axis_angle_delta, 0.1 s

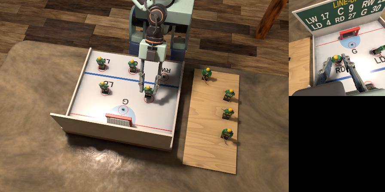R 509 47 114, 59 0 -81, 1 -100 0, 40. Camera 970 152 992, -43 -12 -90, -21 98 -3

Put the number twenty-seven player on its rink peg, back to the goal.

position: -0.1 0.1 -0.3; gripper: 0.1
